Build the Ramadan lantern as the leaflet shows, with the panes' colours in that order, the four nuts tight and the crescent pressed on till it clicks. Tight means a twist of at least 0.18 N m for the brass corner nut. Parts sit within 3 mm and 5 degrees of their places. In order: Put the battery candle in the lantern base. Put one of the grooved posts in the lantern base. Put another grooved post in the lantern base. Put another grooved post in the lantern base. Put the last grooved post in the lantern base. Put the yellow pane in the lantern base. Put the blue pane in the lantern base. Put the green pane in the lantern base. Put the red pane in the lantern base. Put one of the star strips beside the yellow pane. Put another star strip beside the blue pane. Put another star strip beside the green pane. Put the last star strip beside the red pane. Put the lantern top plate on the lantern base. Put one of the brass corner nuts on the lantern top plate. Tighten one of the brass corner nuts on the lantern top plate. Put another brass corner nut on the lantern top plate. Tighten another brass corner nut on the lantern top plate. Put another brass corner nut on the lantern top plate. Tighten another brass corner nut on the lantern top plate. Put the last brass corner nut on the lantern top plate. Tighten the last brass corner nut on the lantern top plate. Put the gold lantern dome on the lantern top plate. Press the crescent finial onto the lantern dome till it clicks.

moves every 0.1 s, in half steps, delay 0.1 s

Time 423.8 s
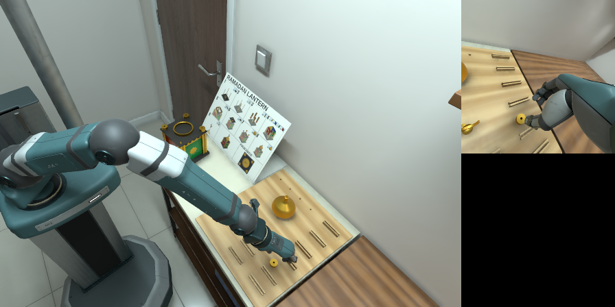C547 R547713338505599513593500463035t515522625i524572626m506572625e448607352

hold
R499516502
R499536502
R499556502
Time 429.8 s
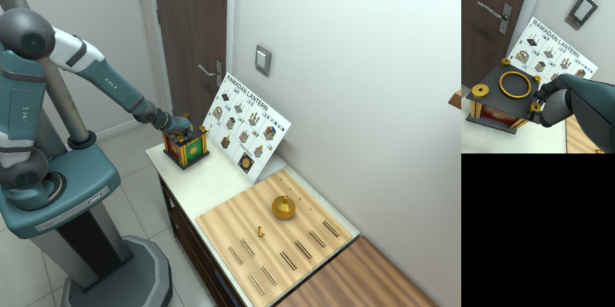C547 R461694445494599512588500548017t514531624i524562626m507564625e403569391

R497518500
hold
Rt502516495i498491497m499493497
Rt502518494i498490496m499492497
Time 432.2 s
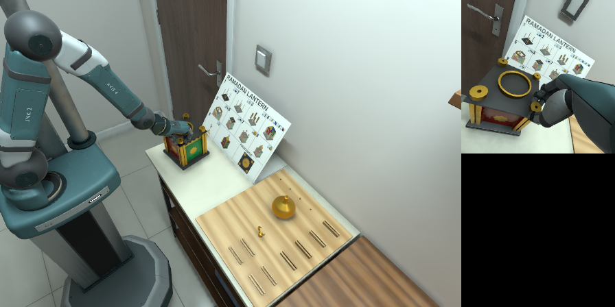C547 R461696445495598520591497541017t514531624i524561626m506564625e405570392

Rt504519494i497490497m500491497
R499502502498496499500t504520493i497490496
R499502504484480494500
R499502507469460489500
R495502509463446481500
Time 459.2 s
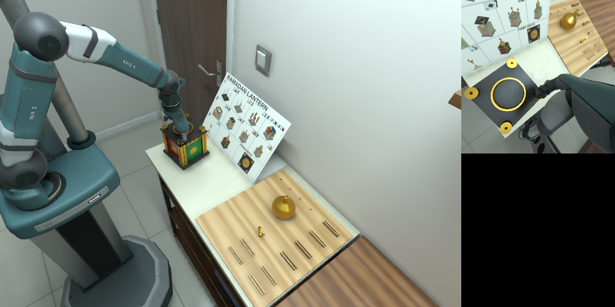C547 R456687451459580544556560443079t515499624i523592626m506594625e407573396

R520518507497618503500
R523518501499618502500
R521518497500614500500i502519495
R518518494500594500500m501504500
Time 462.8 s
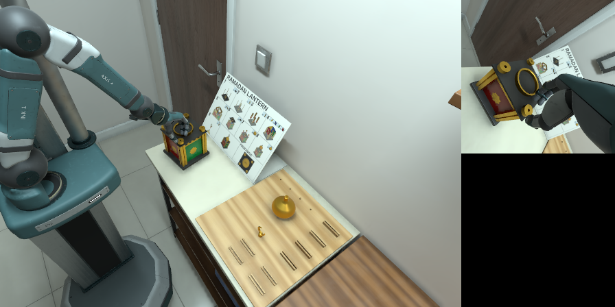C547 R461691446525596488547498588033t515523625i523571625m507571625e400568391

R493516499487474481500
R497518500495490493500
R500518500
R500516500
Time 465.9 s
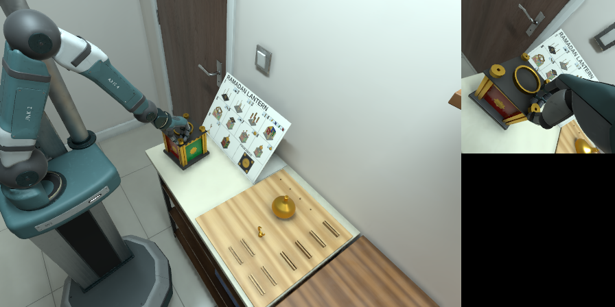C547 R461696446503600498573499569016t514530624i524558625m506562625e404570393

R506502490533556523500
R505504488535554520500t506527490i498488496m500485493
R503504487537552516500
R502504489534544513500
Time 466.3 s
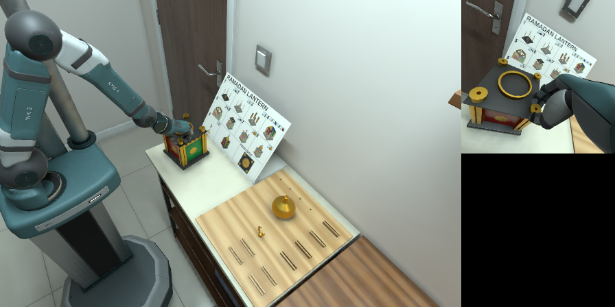C547 R461696446492597522593500537015t511530624i524558625m505562625e405570392

R501504490528534508500
R501504493519522506500
Rt510526490i497488495m500484493
hold
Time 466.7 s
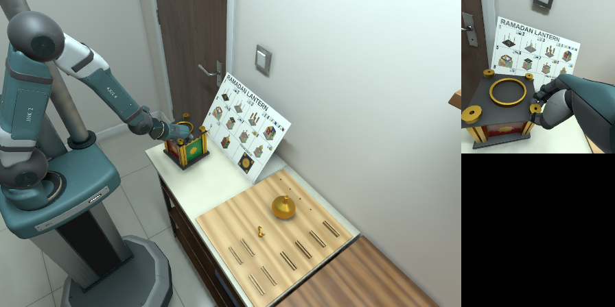C547 R461696446493592539598500517015t510530623i524558626m506562625e406571392

Rt512526490i497487494m499484493
hold
Rt506514497i498493498m499492497
Rt499500500i499500500m501500500
Rt500498500i499502500m501502500
Rt500496500i500504500m501504500
Rt502492500i500512500m500509501
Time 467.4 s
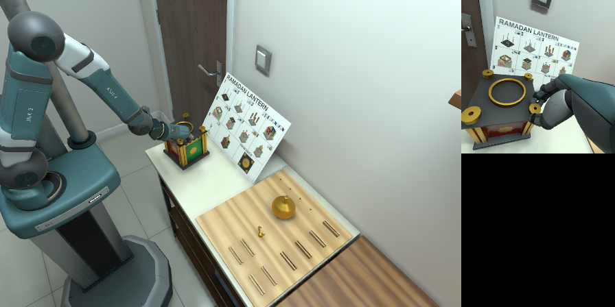C547 R462697445493592540599500517019t510528624i525560626m507564625e406571392

Rt504492500i499513499m499510501
Rt504497500i499508499m499510501
Ri499502499m499505500
R500500500494494498500t501502500i499499500m499498500
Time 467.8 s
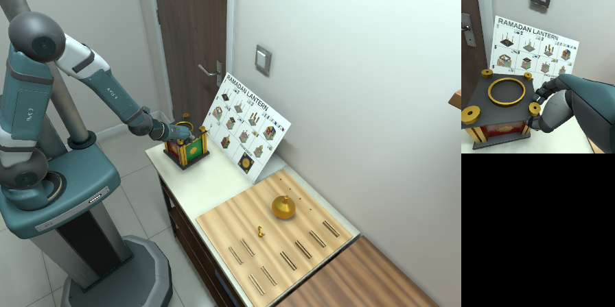C547 R462697445493592540599500516037t514521624i524572625m507574625e407571392

R500498503483482496500m500496500
R500498506469464489500
R498498509456442483500m500498500
R496498510450428475500
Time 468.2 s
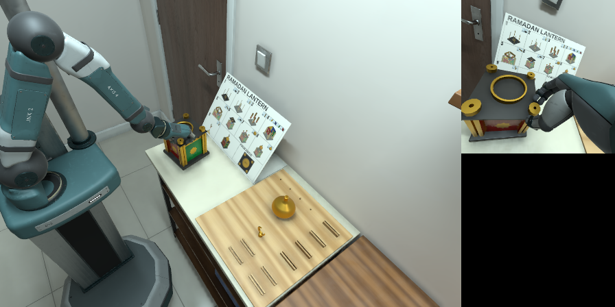C547 R462697445492596529596499529034t514522624i523571625m506572625e406571392

R494498510451420468500
R491500508456418462500
R488502505461418456500
R489504504470430455500
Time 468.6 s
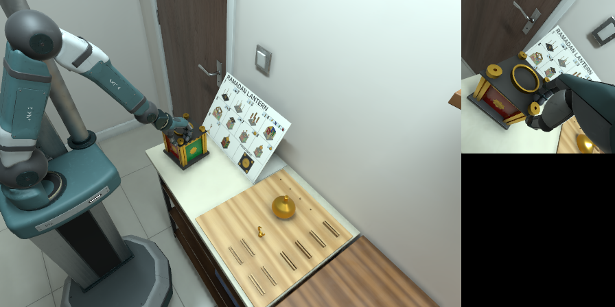C547 R461697445508599494567499574034t514522624i523571625m506571625e404570393

R490504502479448463500
R492504501488468477500i501499501
hold
hold
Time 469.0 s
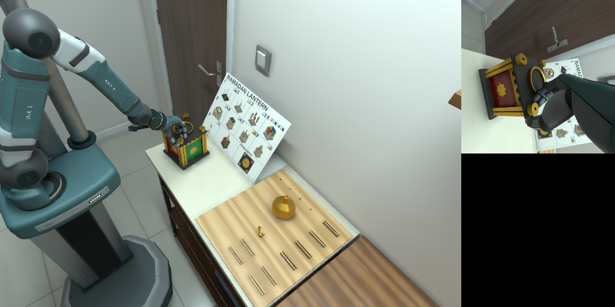C547 R461696446537592487533500594033t514522624i523571625m506571625e403570394

R500506497499500502500
hold
Ri502501500
R498506496
hold
R497506495i501502500
hold
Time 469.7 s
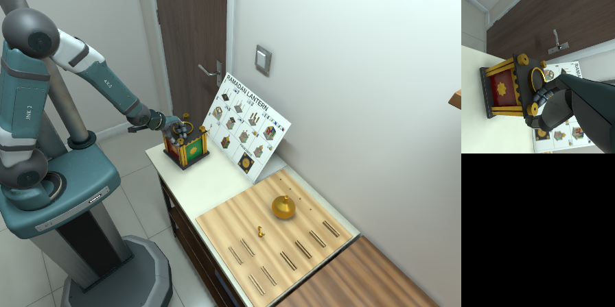C547 R461696446539591487532500595033t515522624i524570625m506571625e403570394

hold
hold
Rt501504500i500496500m500495500
hold
Ri500496500m500495500
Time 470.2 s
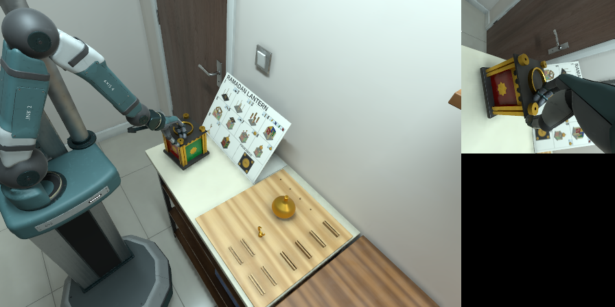C547 R461696446539591487532500595030t515524624i524571625m506568625e403570394

Rt500503501i500495500m500495500
Ri500495500m500495500
Rt500503500i500495500m500495500
Ri500495500m500500499
Rt500501500i500494500
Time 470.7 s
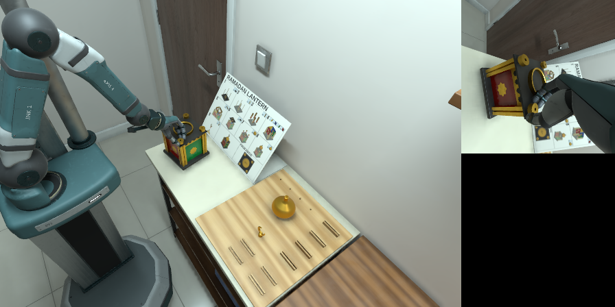C547 R461696446539591487531500595023t515527625i523566626m506563626e403570394

Ri500494500
Ri501494500
Rt500507498i500496498m500498499
R500508494t501518495i499492497m500493498
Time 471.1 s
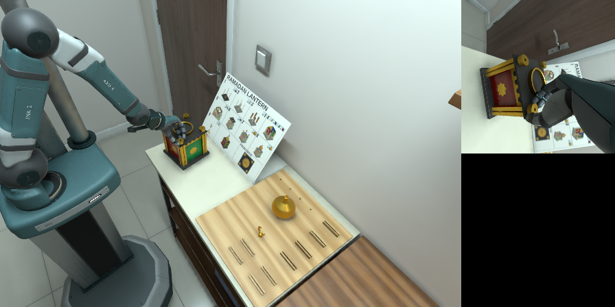C547 R461696446539591487531500595021t515527625i524562626m506564625e403570394

Rt503528490i498487495m499488496
Rt503528489i498486495m499487495
R501506496502506504500t503528489i498486495
R503506497504514511500m500487494
R505504497507526522500
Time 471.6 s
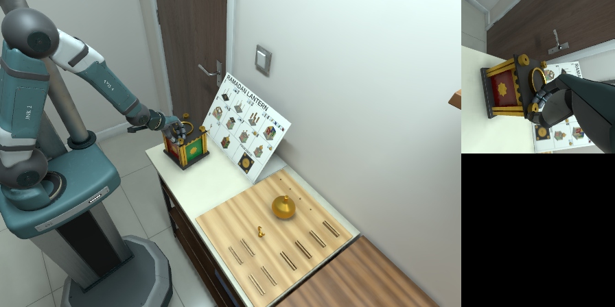C547 R460696446538591487532499595017t515531624i524561625m505563625e403570394

R508504497514538530500t504527489
R508504497518548534500
R510502495522554532500
R508502494525556532500t509527490
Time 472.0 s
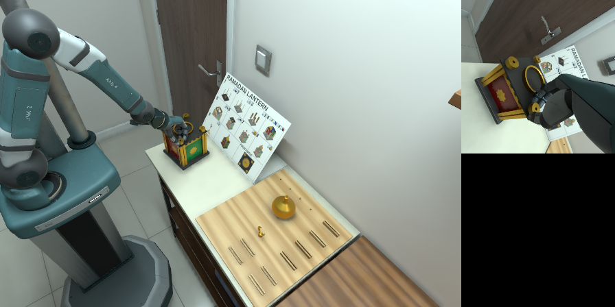C547 R461697446518598489554500584016t511531624i524560625m506563624e403570394

R509502492528560529500
R508502491530558526500
R505504491534558522500t514527489
R504504490537556519500
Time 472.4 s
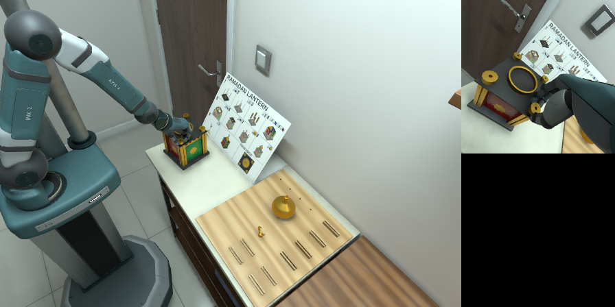C547 R461697446497600505582500558015t508532623i524560625m506563624e405570393

R502504489538554517500t516527490m499486494
R502506491534546513500
R501506493528534508500t518526490i497486495
R501504496520522504500i496484494
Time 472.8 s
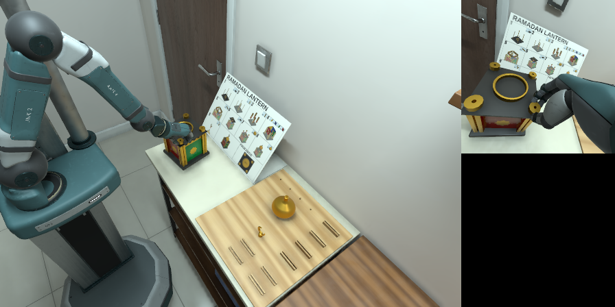C547 R461697445492595531597500526014t507533623i525561625m506563624e406571392

hold
Rt519525490i495482493
R502504501
Rt520526490
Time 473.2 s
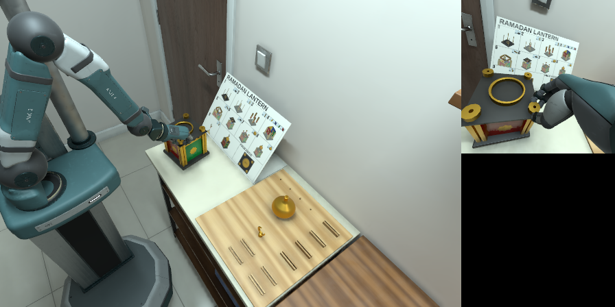C547 R461697445494592539598499517014t508533623i525563626m506562624e406571392

Rt502515495i498491497m500494498
Rt492501499i501501500m500500501
Rt491499499i501503500m500503501
Rt492498499i501505500m501504501
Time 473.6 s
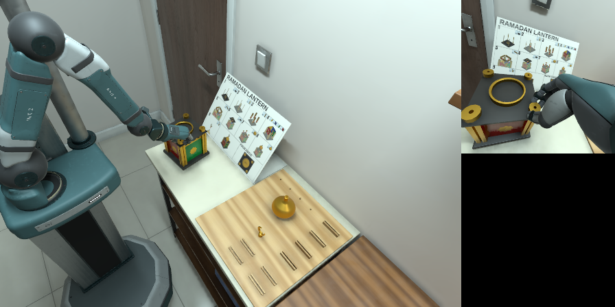C547 R461697445494592540598499517018t515530624i525563626m505563624e406571392

Rt497493500i500511500m501510501
Rt501491500i499509499m501512501
Rt504494501i499505500m501512502
Rt504498501i499500500m501508501
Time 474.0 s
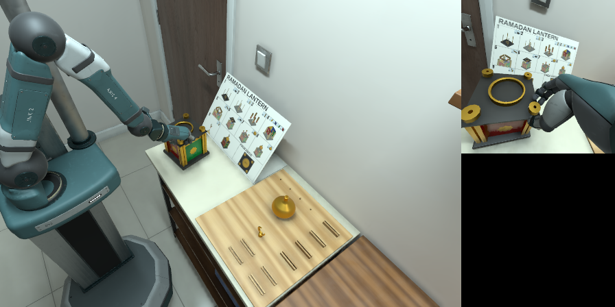C547 R461697445494591540599500517036t511523624i525573625m506573625e407571392

R500488500m500499500
R500468500t502500500m500495500
R515456492498502499500
R539458476496504499500t501500500m500497500
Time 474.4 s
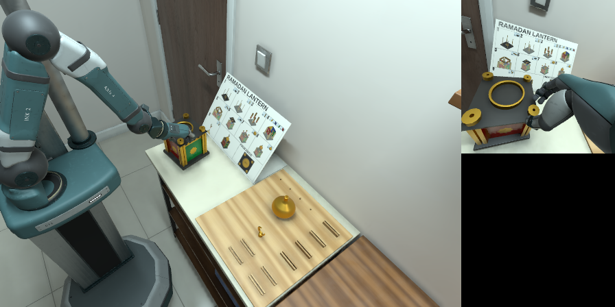C547 R462693445494591540599500516036t514522624i524572626m507574625e405570391

R568474464491508498500
R589494455490508496500
R598506447487508497500
R601510444487508497500
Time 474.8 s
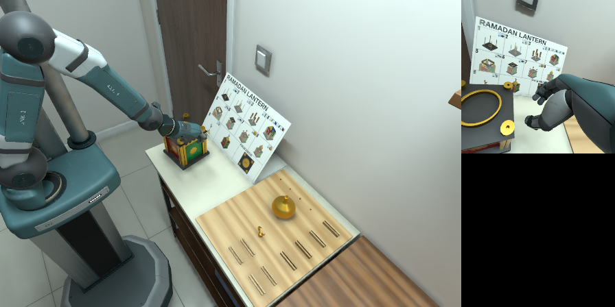C547 R476689437497594535599499512035t515522624i524572626m507572625e405569387

R602510443487506497500
R603510441487506497500
R603510441487504497500
R603510441487504497500
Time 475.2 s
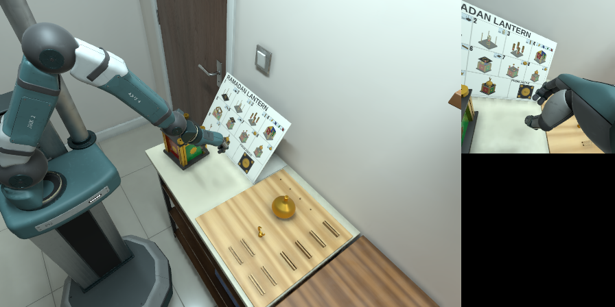C547 R496691427500596526600498507035t515522624i524572626m507572625e415573385

R603510441487502497500
R602510440489502498500
R602512440489502498500
R601510442489500498500
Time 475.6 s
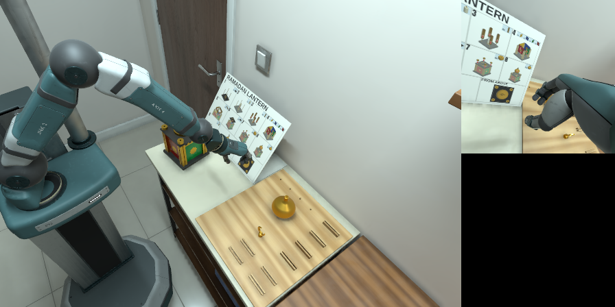C547 R517694415501598518600498506035t515522624i524572626m507572625e426581383

R602510443489498498500
R602510443487498500500
R602512443487498500500
R601510444489498498500
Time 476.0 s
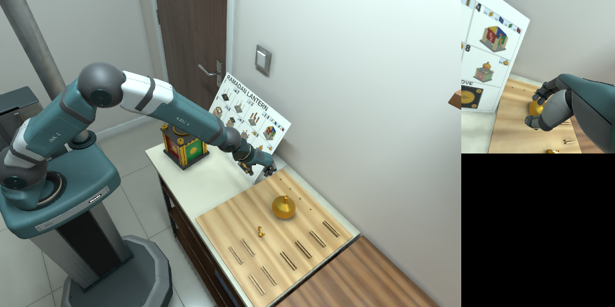C547 R538696404500600509600499507035t515522624i524572626m507572625e438591380

R600512446490496499500
R594514449490496499500
R576522458492496501500
R546532474
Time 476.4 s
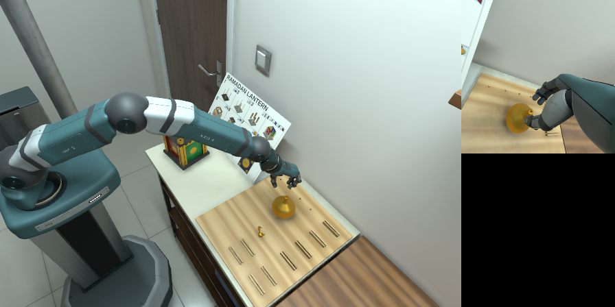C547 R558699393499600502600501510035t515522624i524572626m507572625e449607376

R519530487497498497500
R504516495
hold
hold
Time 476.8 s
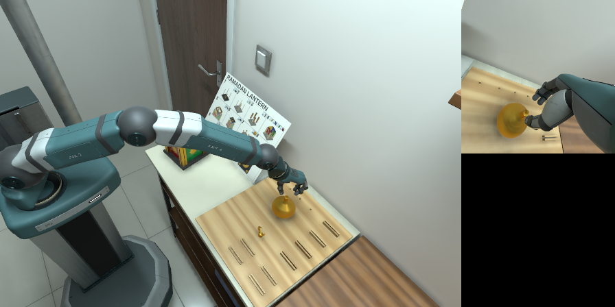C547 R562703391500600499599500511035t515522624i524572626m507572625e453616375

R499516502t500505500i500495500m500495500
R497532500
R497540500t500503499i500497499m500498499
R498536499t501511497i499494498m500495498
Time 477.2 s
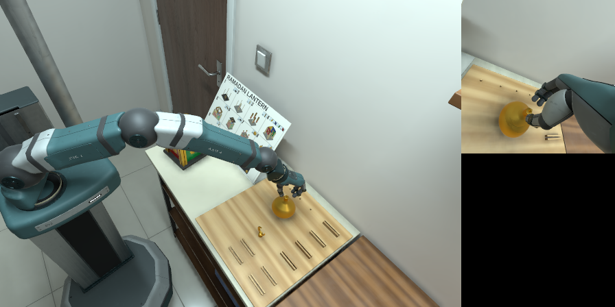C547 R561708391500600500599500511027t515526624i524568626m507568625e453618375

R498532499t500503499i500497499m500498499
R500526500t501508498i499495499m500495499
R500514500t501512497i499494499m499494498
Rt501511497
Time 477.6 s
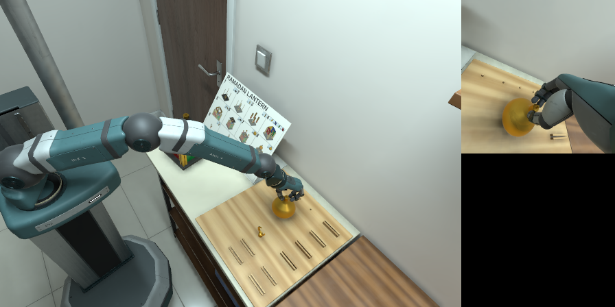C547 R561714391500600500599500511016t516533622i523563624m507564624e454621375

R500500500t499491503i501505502m500504502
Rt499487503i501506502m501507503
Rt499493502i501503501m501504502
R503500500t500507499i500496499m500497499
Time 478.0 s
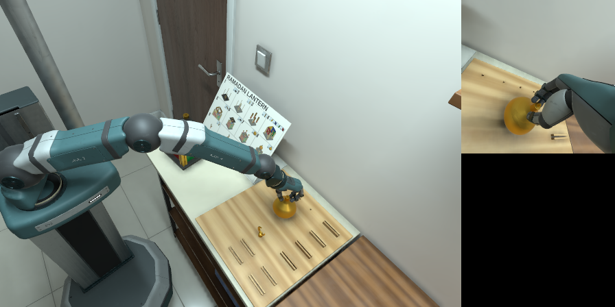C547 R561714391500600500599500511024t515528624i524566626m506566625e455622375

R506498500t500506500i500494500m500495500
R506500500t500505500i500495500
Rt500498501i500496500m500496501
R500500500i500494500m500495500
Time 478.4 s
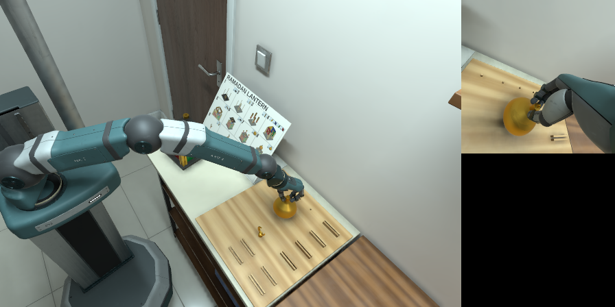C547 R562714391500600500599500511014t515533624i524561625m507562625e455623375

Rt500498500m500495500
Ri500499500m500495500
Rm500495500
Rt500504499i499497499m500499499
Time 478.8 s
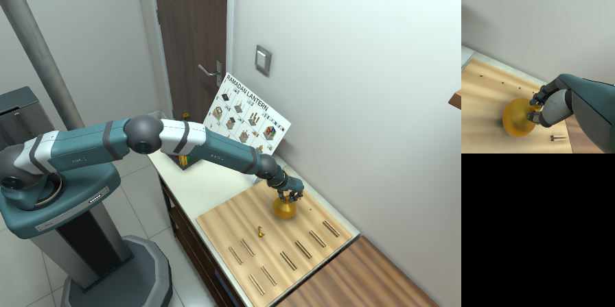C547 R562714391500600500599500511012t515530625i524557626m507557626e455623375

Rt501510498i499494499m500497498
Rt501516495i499492497m499495496
R500496500t501512497i499494498m499495498
R500482500
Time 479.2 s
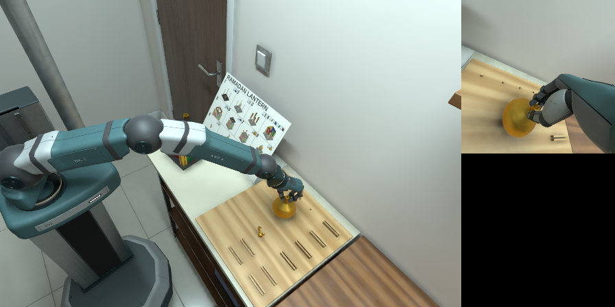C547 R562714391500600500599500511008t515532624i524555625m506556625e455623375

R499462502
R496436502i498494498
R488422508
R469414524500496500500t501512496i498493497m500494497
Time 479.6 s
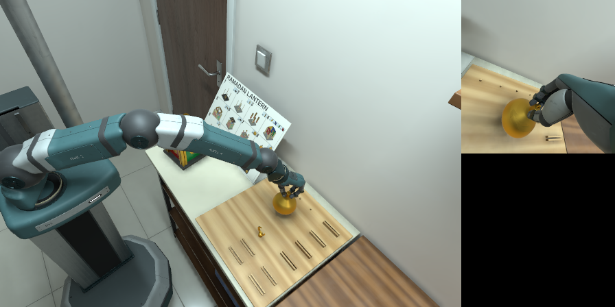C547 R562705391500600500599500511008t515533624i524556626m506556625e454619375

R445422539500494500500t501514496i498492497
R425438554500490500500t501515495m500493496
R414458563499488502500i499492497
R409470569500486503500
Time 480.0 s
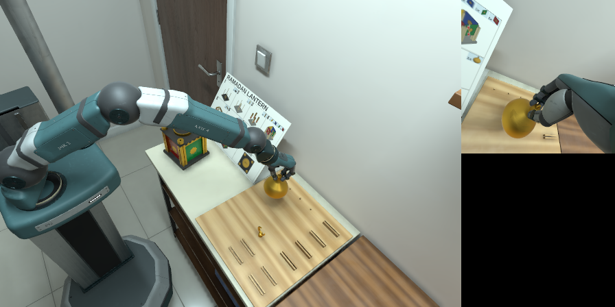C547 R550691400501600500599499517008t515533624i523556625m506556625e445601378

R407472571500486503500
R407472571500486503500
R407472571500484500500
R407472571500484500500
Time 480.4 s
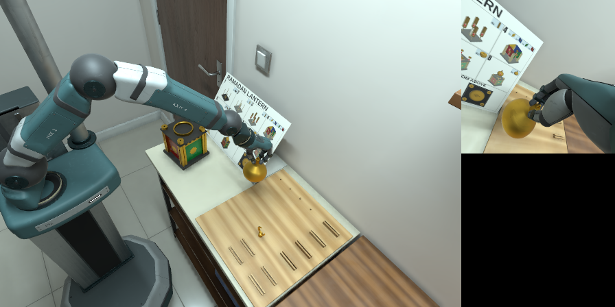C547 R532686413500600500597500526007t515533624i524555625m506556625e434587382

R407472571500484503500
R406472572500482503500
R406472572499482502500
R406472572500480500500
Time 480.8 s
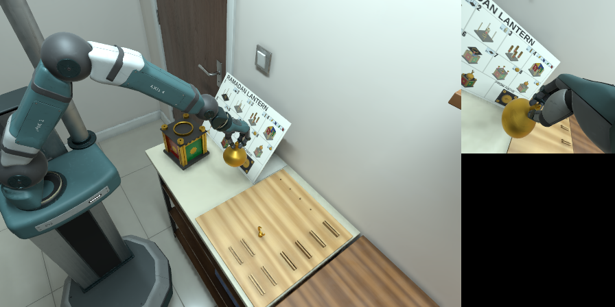C547 R513680427501600500593500538007t515534624i524555625m506556625e422578385

R406472572502480501500
R406472572500480503500
R406472572500480503500
R406472572500478503500
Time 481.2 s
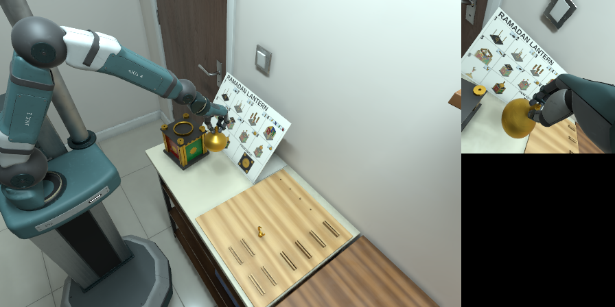C547 R495675440500600500587500550007t515534624i524555625m506556625e410571387

R406472572500478500500
R405470574500476500500
R405474574502476501500t502514496i497491497
R410484570500478503500
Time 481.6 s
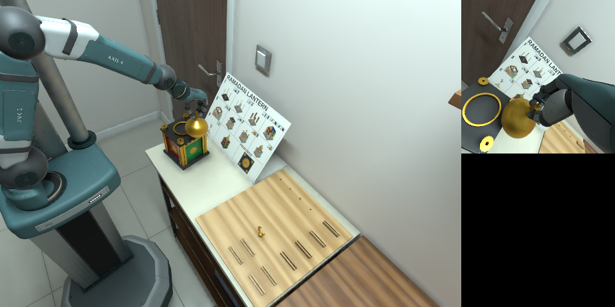C547 R476669454501600500577499563007t515534624i524555625m506556625e400567387

R418500564500480503500
R444522544502486501500
R472536523
R489528509
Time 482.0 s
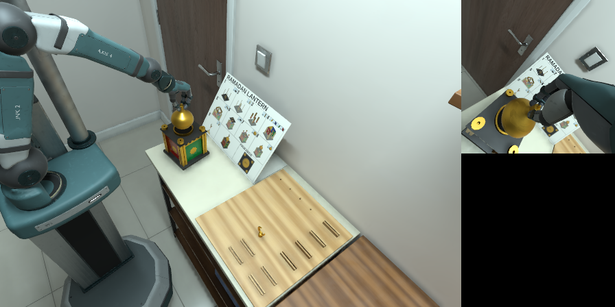C547 R463671464501600500570500572008t515533624i523555626m506556625e395566389

Rm500494497
hold
hold
R500504500501496496500
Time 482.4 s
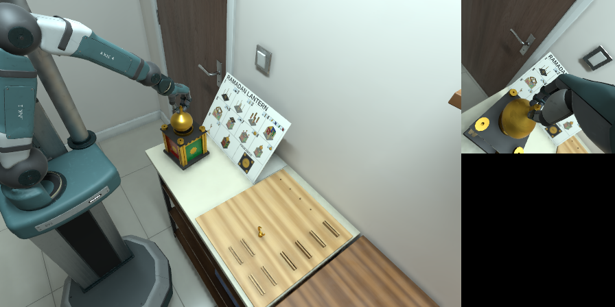C547 R462673465500600500569500572008t515533624i523555626m507556625e396567391

R499508502502496494500
R497512500502496494500
R497514500
R500514500
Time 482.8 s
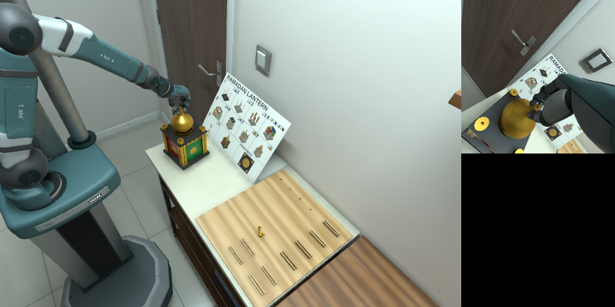C547 R462675465504600502567496574008t515533624i523555626m507556625e396567391

R500514500501500498500
R500512500
R498512499
hold
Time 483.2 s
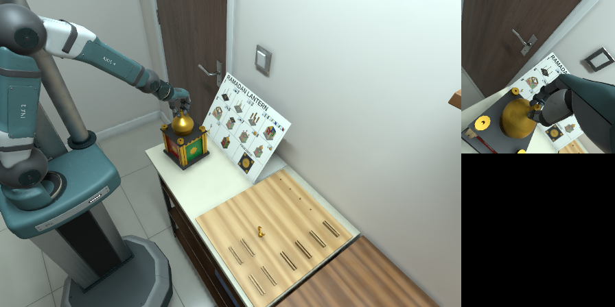C547 R462678465504600502567495574008t515533624i523555626m507556625e398568392

hold
hold
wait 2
R501500498
hold
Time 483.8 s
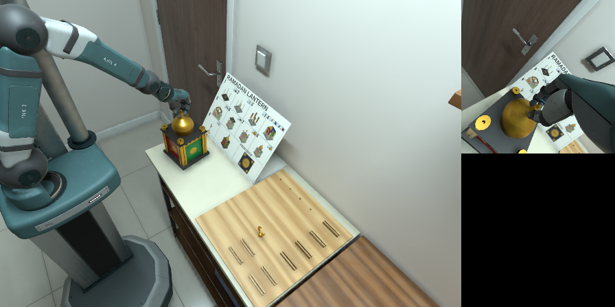C547 R462679465504600502567495574008t515533624i523555626m507556625e398568393

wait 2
Rt501508498i499495498m500497499
R498498499t500501500i500499500m500499500
R498496499t500498500i500502500m500502500
R500492500t500496500i500504500m500504500
R500476500t500492499i501513500m500510499
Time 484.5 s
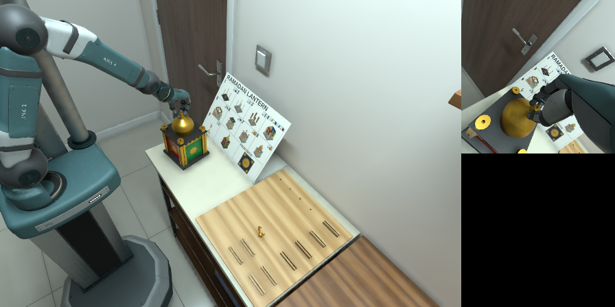C547 R462679465504600502567495574011t515531625i524556626m507557625e398568393

R501462498i500511500m500510500
R509456489498500499500t500498500i500507500m500506500
R518468479497502497500i499501499
R534508463495504496500
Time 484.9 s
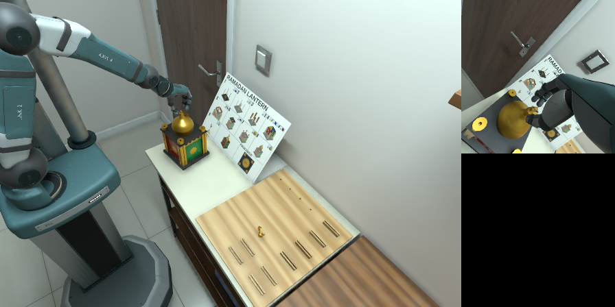C547 R463672464505600502567495574028t515525624i524568626m507567625e395566390

R546552453493506496500
R554576444493506496500t500501500
R555578442493506496500
R555576439491506495500
